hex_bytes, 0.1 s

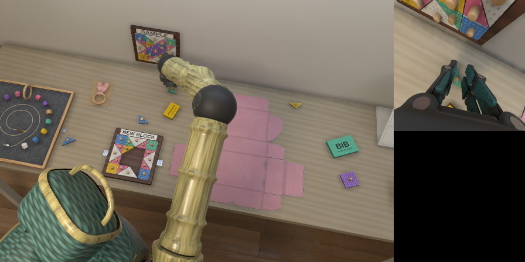R -64 1394 984, 0 93 37, 100 0 -1, 22. Base. Camera 2251, 3 88 47, 100 -3 0

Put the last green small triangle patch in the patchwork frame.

7F280082B800800800CEB800800800
